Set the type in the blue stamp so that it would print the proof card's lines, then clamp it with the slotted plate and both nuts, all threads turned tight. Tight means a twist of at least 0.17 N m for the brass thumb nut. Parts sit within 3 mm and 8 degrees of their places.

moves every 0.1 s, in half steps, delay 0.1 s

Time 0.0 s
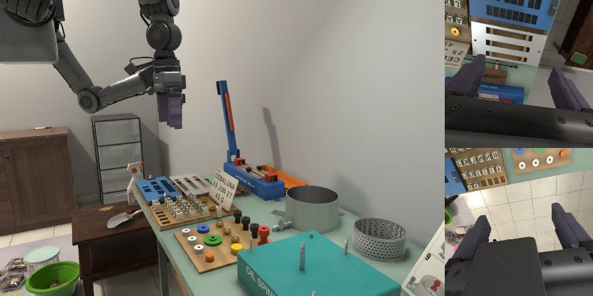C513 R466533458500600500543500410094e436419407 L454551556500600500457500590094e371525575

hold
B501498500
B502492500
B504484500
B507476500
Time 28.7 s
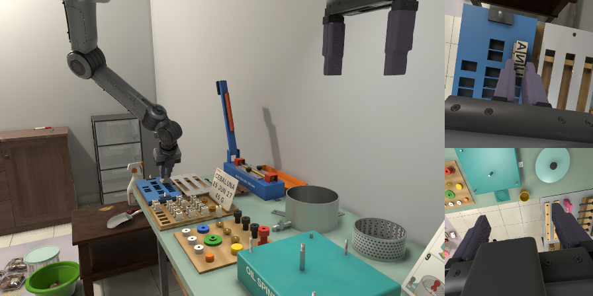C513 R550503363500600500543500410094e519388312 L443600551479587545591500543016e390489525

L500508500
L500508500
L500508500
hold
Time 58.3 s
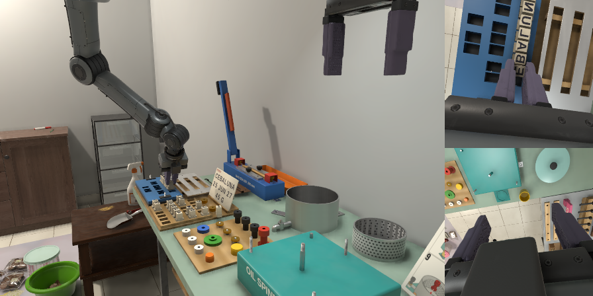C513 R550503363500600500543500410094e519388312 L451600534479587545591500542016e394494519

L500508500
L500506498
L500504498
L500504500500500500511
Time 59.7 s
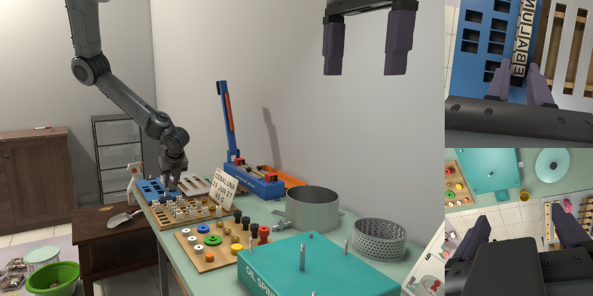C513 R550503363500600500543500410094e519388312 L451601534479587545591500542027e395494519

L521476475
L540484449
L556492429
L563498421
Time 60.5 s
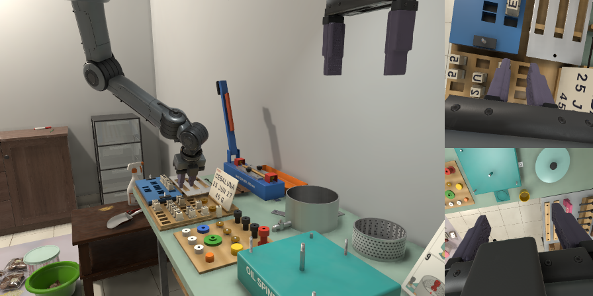C513 R550503363500600500543500410094e519388313 L471595509479587545591500542027e412500509

L543526444
L527526464
L515520483
L503512495
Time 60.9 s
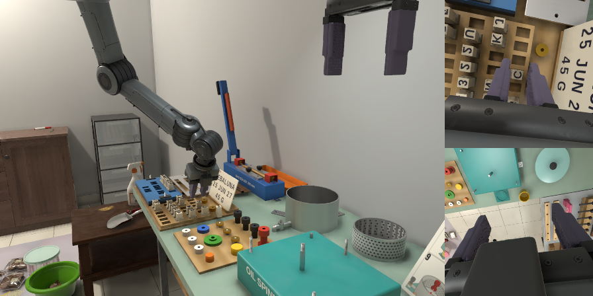C513 R550503363500600500543500410094e519388313 L479599498479587545591500542027e421502502

hold
hold
L500500500
L500502500
L500510500
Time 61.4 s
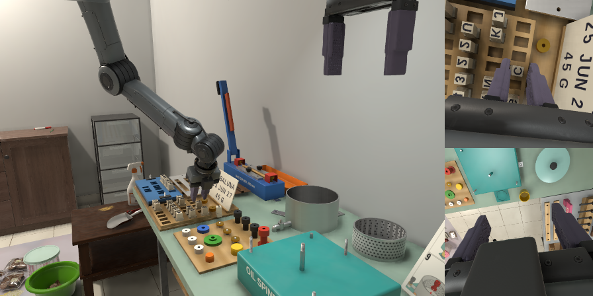C513 R550503363500600500543500410094e519388312 L480601498479587545591500542027e422502501

L500520500
L500520500
L500516500
hold
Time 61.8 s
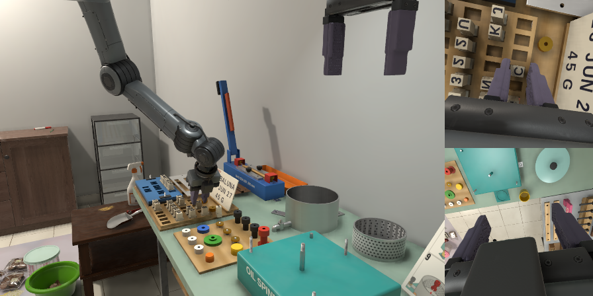C513 R550503363500600500543500410094e519388312 L480605498479587545591500542027e425502499

hold
L500500500500500500483
hold
hold
hold
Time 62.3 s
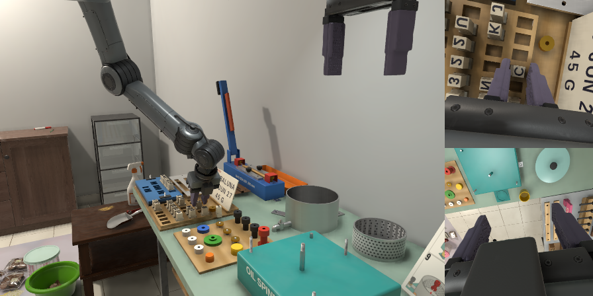C513 R550503363500600500543500410094e519388312 L480605498479587545591500542027e425502499

hold
hold
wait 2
L500498500
L500488500
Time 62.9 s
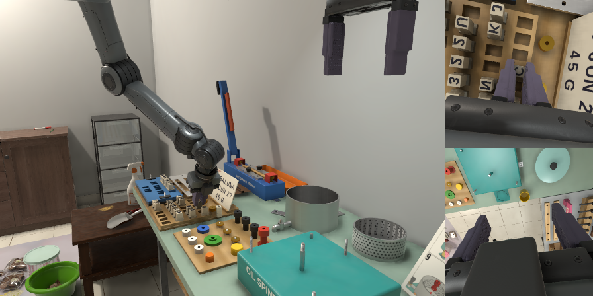C513 R550503363500600500543500410094e519388312 L480605498479587545591500542016e425502499

L500476500
L500462500
L498452502
L492452512
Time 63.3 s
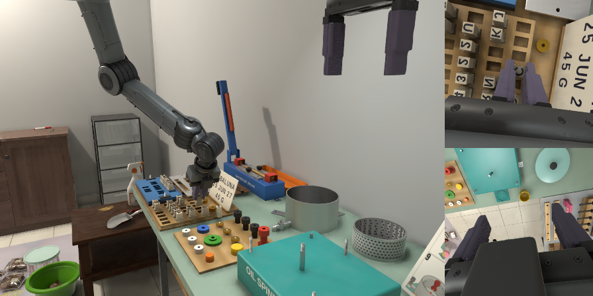C513 R550503363500600500543500410094e519388312 L480599498479587545591500542016e422502502

L480460523
L464474542
L451488559
L445498567
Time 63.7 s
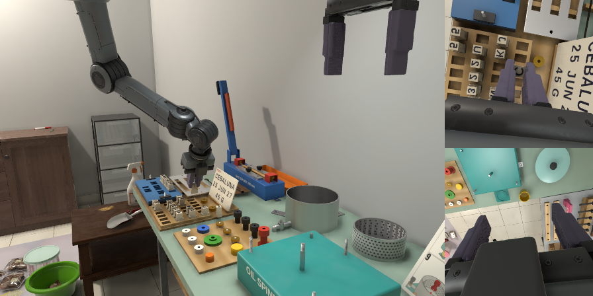C513 R550503363500600500543500410094e519388312 L474591505479587545591500542016e413501508

L443500567
L443500567
L445500567
L453506557
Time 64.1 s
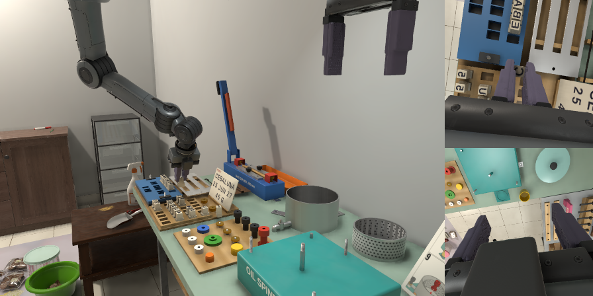C513 R550503363500600500543500410094e519388312 L460591521479587545591500543016e398496517

L461514547
L472524532
L482530522
L492528510
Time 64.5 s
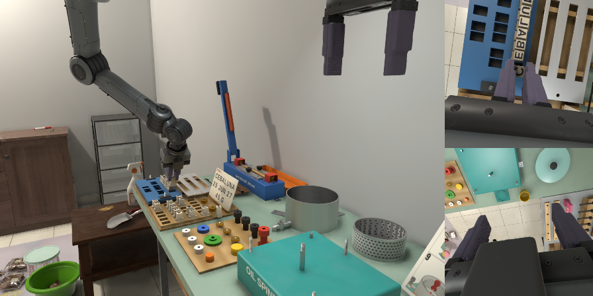C513 R550503363500600500543500410094e519388312 L454595529478587545591500542016e394494519

L499522504
L498512500
L500504500
hold
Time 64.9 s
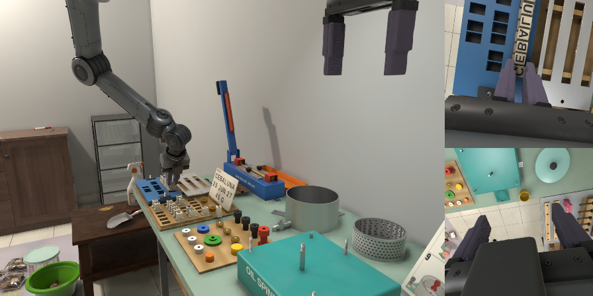C513 R550503363500600500543500410094e519388312 L453599530479587545591500542016e395495519

hold
hold
L500504500
L500508500
L500510500
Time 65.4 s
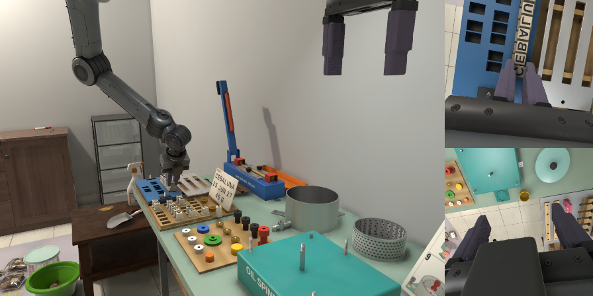C513 R550503363500600500543500410094e519388312 L453600530479587545591500542016e396495518

L500508500
L500508498
L500508498e500506492
hold
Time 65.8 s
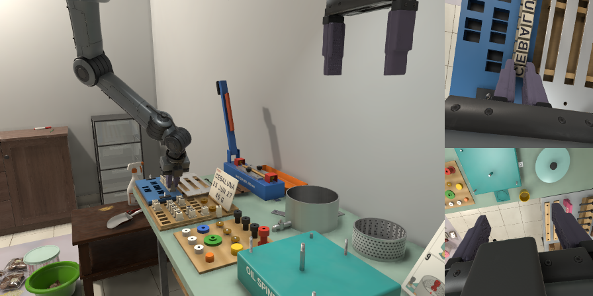C513 R550503363500600500543500410094e519388312 L453602530479587545591500542016e397495518

L500502500500500500511
L500502500
L500502500
hold
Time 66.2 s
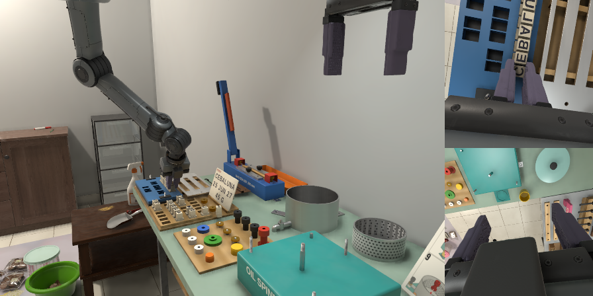C513 R550503363500600500543500410094e519388312 L453602530479587545591500542016e397496517

hold
hold
hold
hold
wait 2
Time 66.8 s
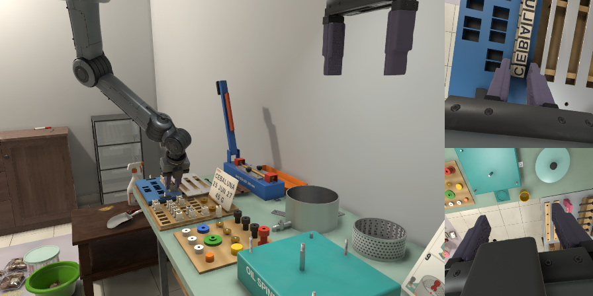C513 R550503363500600500543500410094e519388312 L453602530479587545591500542027e397496517

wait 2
L500482500
L502464500
L509450494500510500500
L523446481500526500500
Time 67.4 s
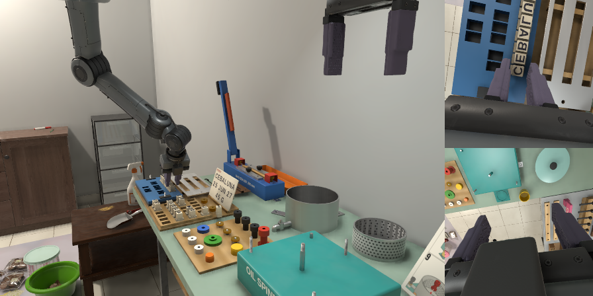C513 R550503363500600500543500410094e519388312 L453598530479587545591500542027e395495518

L544462464500550500500
L561484450500570500500
L566496443500578500500
L563500442500578500500
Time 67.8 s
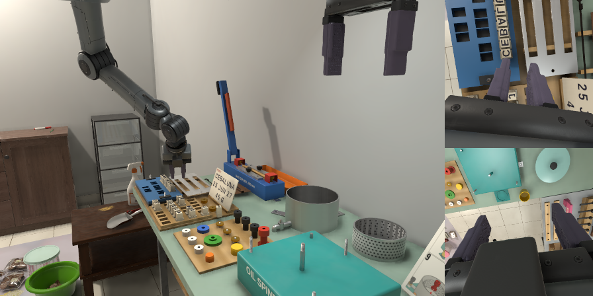C513 R550503363500600500543500410094e519388312 L462590522496587550600500508027e399489529

L563502442500578500500
L562502438500580500500e578476522
L562502436498580502500e572478513
L560502434498578502500e570478510
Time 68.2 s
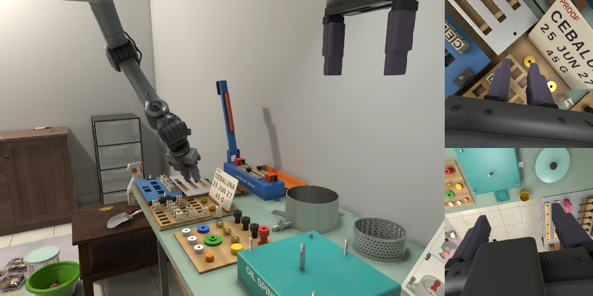C513 R550503363500600500543500410094e519388312 L477590510526586544586500450027e418483537

L564500433500578500500e567480506
L558500435500578500500
L551504442498568500500
L543510452498556500500
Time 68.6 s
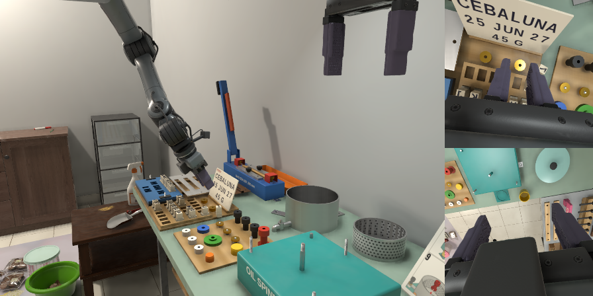C513 R550503363500600500543500410094e519388312 L492590493547586519536501407027e435478538

L529522465500532500500
L518534478500510500500
L507542486
L505538495
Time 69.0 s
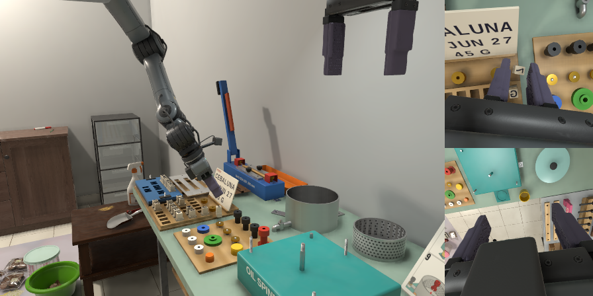C513 R550503363500600500543500410094e519388312 L497595487549587509517501401027e440480534

L502522500
L500506500
hold
hold
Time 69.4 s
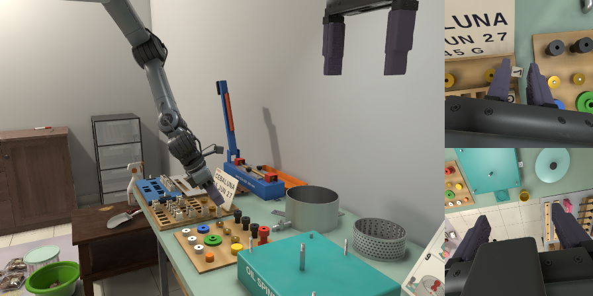C513 R550503363500600500543500410094e519388312 L498600486549587509517500401027e441483530

L498518500
L498534500
L497526497
L500510500500500500483
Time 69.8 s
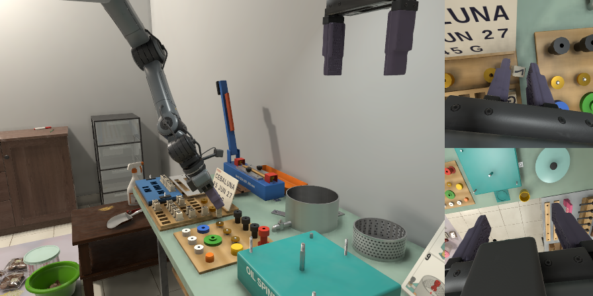C513 R550503363500600500543500410094e519388312 L498604486549587509517500401027e441485528

hold
hold
hold
hold
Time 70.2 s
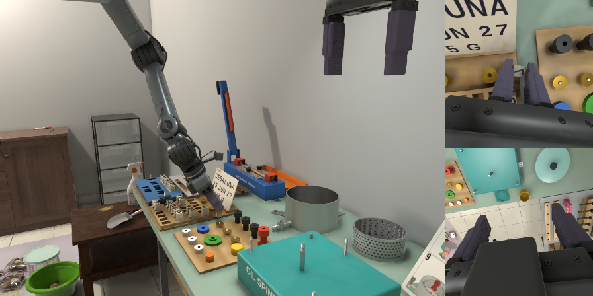C513 R550503363500600500543500410094e519388312 L498605486549587509517500401017e441485527

hold
L500498500
L500488500
L500476500
L502460500
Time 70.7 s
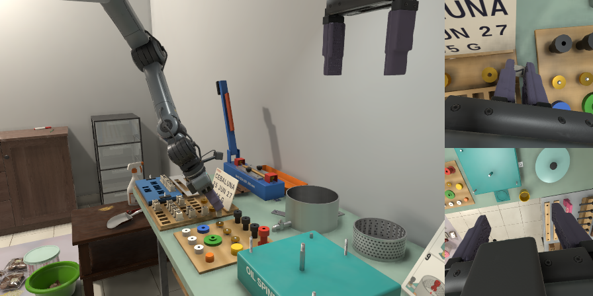C513 R550503363500600500543500410094e519388312 L498604486549587509517500401016e440484529

L500452502500498500500
L490452512500490500500
L475460528500480500500
L455476550500464500500
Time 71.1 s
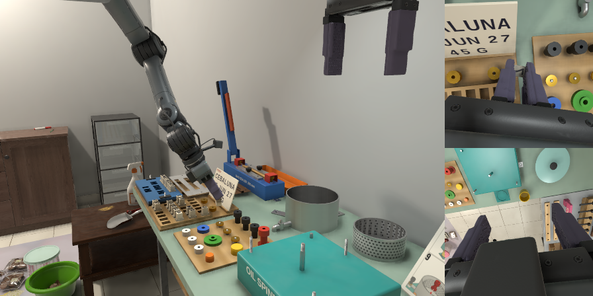C513 R550503363500600500543500410094e519388312 L497595487549587510520500402016e439480534

L437490571500448500500
L427496579500442500500
L427498579500440500500
L429500578500440500500
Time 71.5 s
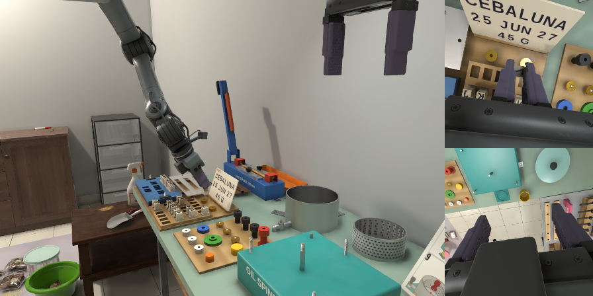C513 R550503363500600500543500410094e519388312 L484591501542587526553500415016e427479540

L426502577502442500500
L426502577502442500500
L426500577500440500500
L426500577500440500500
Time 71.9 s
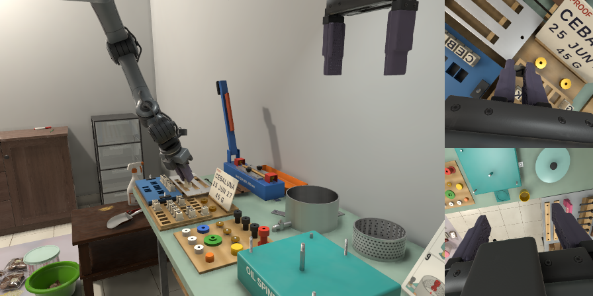C513 R550503363500600500543500410094e519388312 L468591518526587542585500447016e413478543

L424500575500442500500
L425500571500442500500
L425500573500440500500
L425500573500440500500
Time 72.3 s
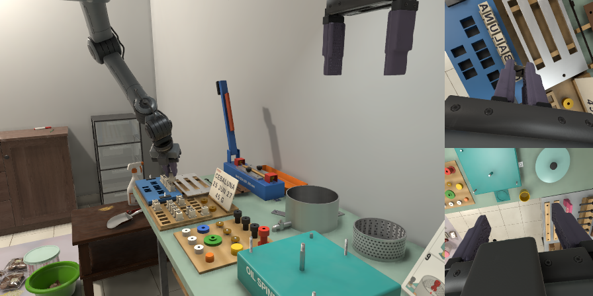C513 R550503363500600500543500410094e519388312 L449591537502587550600500496016e394477541

L427500571500442502500
L438504562500448502500
L450512552502458500500
L465522536502476500500
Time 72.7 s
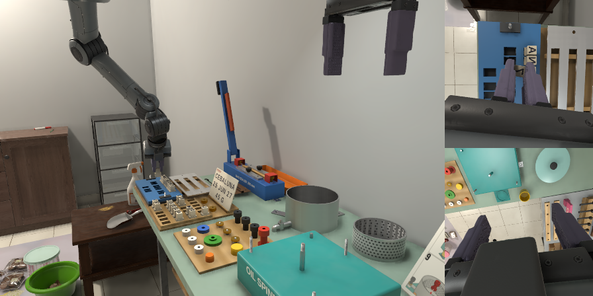C513 R550503363500600500543500410094e519388312 L434592551481587546593500537016e385479536

L480530521
L494528509
L499522504
L500512502
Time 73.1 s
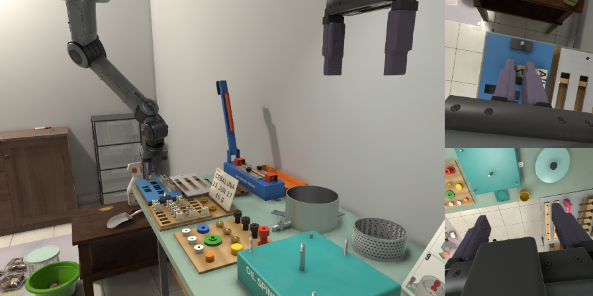C513 R550503363500600500543500410094e519388312 L430597556478586545590500543016e386480535

hold
hold
hold
L500504500
L500508500
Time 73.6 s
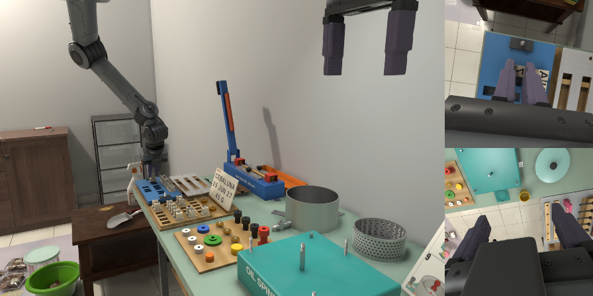C513 R550503363500600500543500410094e519388312 L430599556478586545590500543016e387481535

L502510500
L500510498
L500508498
L500506500
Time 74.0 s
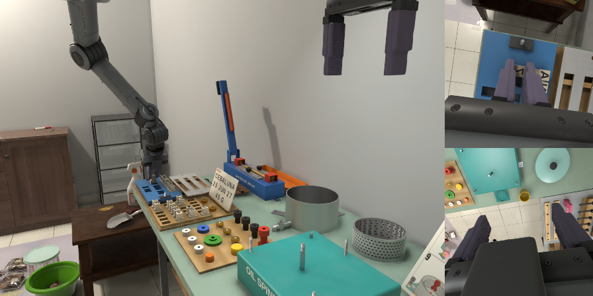C513 R550503363500600500543500410094e519388312 L430601556478586545590500543016e388482534

L500506500
L500504500500500498511
hold
hold
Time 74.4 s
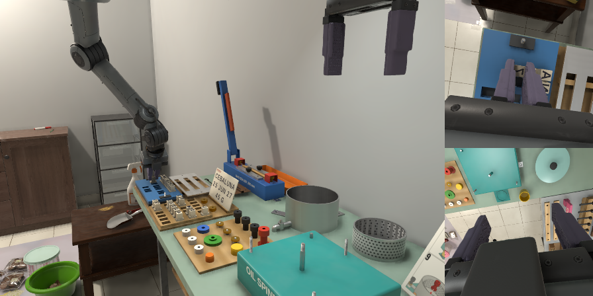C513 R550503363500600500543500410094e519388312 L430602556479587546590500543016e389482534

hold
hold
hold
hold
hold
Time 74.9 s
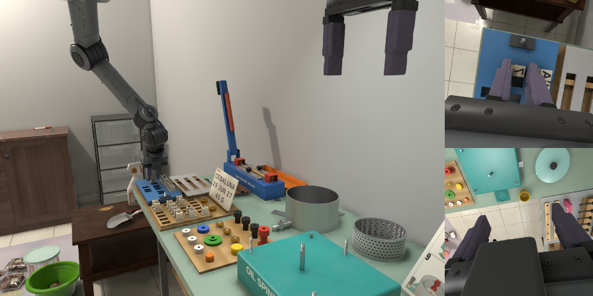C513 R550503363500600500543500410094e519388312 L430602556479587545590499543027e388482534

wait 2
L500486500
L502470498
L506468489
L512478471
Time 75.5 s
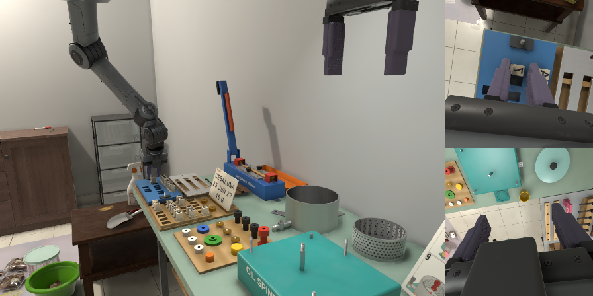C513 R550503363500600500543500410094e519388312 L430599555479587545590499543027e387481535

L527486443
L536492421
L540496410
L543498411
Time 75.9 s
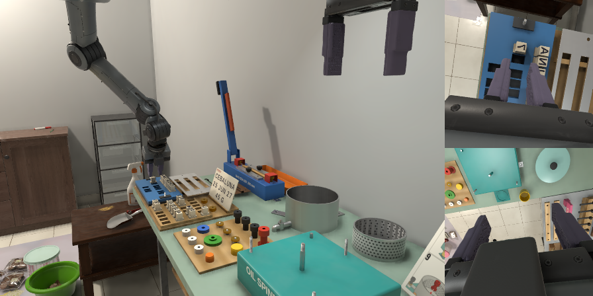C513 R550503363500600500543500410094e519388312 L435595544479587545591499542027e387483533

L543500413
L543502411
L540500410
L541500412
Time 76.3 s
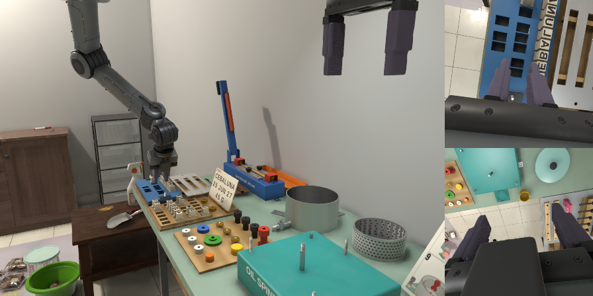C513 R550503363500600500543500410094e519388312 L445595524479587545590499543027e392490525

L541500412
L541502414
L537514423
L530526437
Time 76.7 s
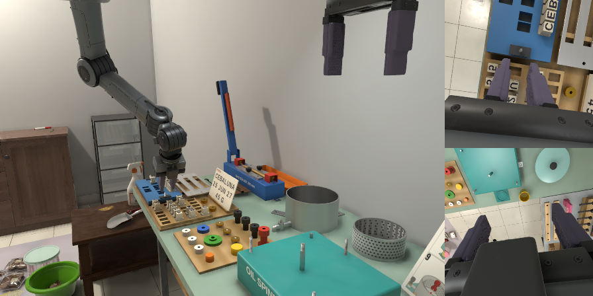C513 R550503363500600500543500410094e519388312 L454595505479587545590499543027e401497517

L518526459
L510520479
L503512495
hold
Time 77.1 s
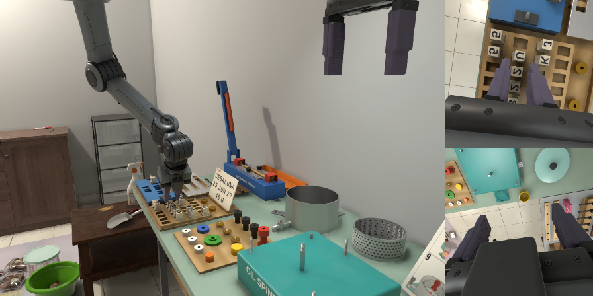C513 R550503363500600500543500410094e519388312 L458601495479587546590499543027e409500510

hold
hold
L500512500
L498522500
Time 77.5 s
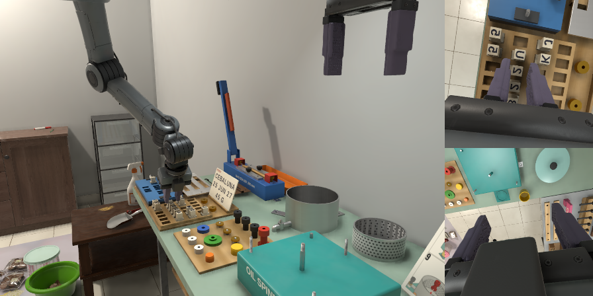C513 R550503363500600500543500410094e519388312 L458602495479587545590500543027e410500510

L500520498
L500514498
L500508500
hold
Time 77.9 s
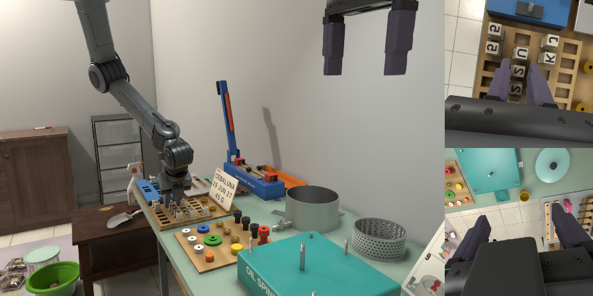C513 R550503363500600500543500410094e519388312 L458605495479587545590499543027e411501509

hold
L500500500500500502483
hold
hold
hold
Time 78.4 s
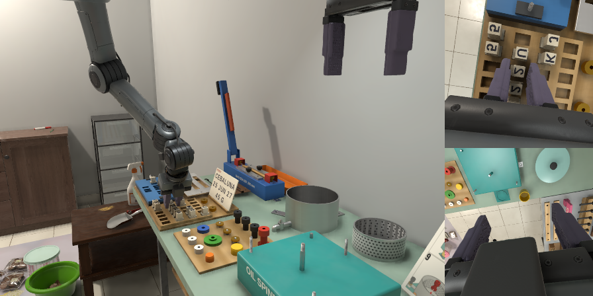C513 R550503363500600500543500410094e519388312 L458605495478586546590500543027e412501508

hold
hold
L500498500
L500488500
L500476500
